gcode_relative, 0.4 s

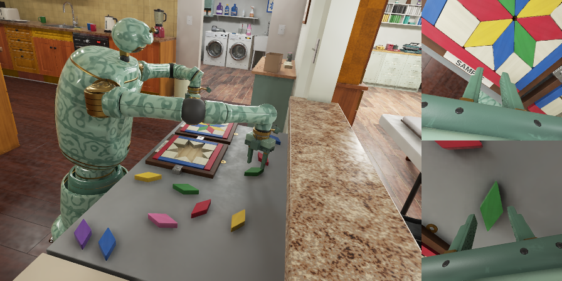R 720 -202 51, 0 0 -100, 73 -69 0, 52. L 457 238 85, -1 -1 -100, 19 -98 1, 29. Base. Camera 435 -1143 592, 9 90 -43, 99 -6 8

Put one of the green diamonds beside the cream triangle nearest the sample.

T1 G91 G1 X-0.2 Y0.5 Z-18.0
